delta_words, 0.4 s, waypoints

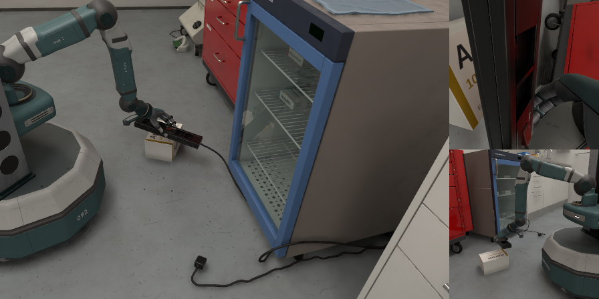R -163 929 1329, 64 74 -19, 24 5 97, 55, tips 20 14 125, 22 84 125, 4 83 126. Camera 1103, 5 61 79, 100 -9 0

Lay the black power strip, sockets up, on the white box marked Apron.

R left 24 down 17 away 71 ccw 7 close 15t499551480i499465491m502481495
